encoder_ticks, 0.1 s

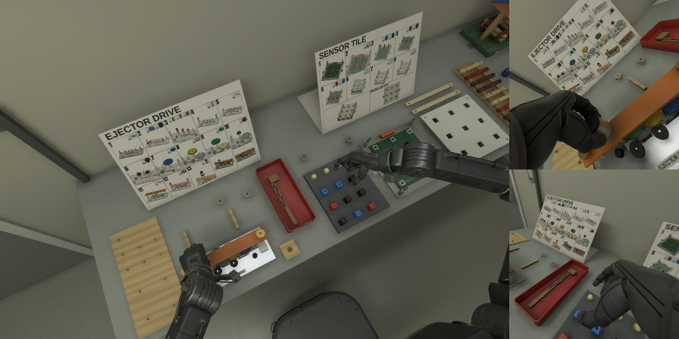R joints 101 63 -99 112 90 -43 51, 529 -159 163, -8 49 -87, 99 17 0, 32, tips 13 9 105, 12 70 105, 5 36 62, -8 34 56, -18 33 50. L joints 120 73 -123 121 65 -58 57, 499 298 110, 0 0 -100, -100 0 0, 22, tips 12 -21 104, 20 -56 105, 5 -56 105, -9 -36 47, -18 -35 43. Torso joints 643. Base. Camera 345 216 940, 37 -18 -91, -44 -90 0
3200,2767,925,3320,3072,1557,2625,32,13,9,105,12,70,105,5,36,62,-8,34,56,-18,33,50,3411,2877,649,3428,2782,1386,2693,22,12,-21,104,20,-56,105,5,-56,105,-9,-36,47,-18,-35,43,643,0,0,2048

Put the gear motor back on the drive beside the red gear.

3200,2767,925,3320,3072,1557,2625,32,13,9,105,12,70,105,5,36,62,-8,34,56,-18,33,49,3400,2878,645,3428,2768,1396,2700,7,13,-39,99,19,-48,103,5,-47,103,-9,-36,47,-18,-35,43,643,0,0,2048
